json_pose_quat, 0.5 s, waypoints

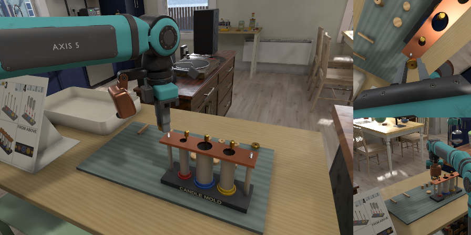R 575 -276 198, 0 1 -100, -70 -71 -1, 26. Camera 120 -495 489, 82 32 -48, 34 -94 -5
{"arm": {"position": [0.575, -0.276, 0.198], "rotation": [0.003, -0.926, 0.378, 0.000], "gripper": 0.026}}

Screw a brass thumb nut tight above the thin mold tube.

{"arm": {"position": [0.582, -0.284, 0.190], "rotation": [-0.002, -0.926, 0.377, -0.001], "gripper": 0.017}}
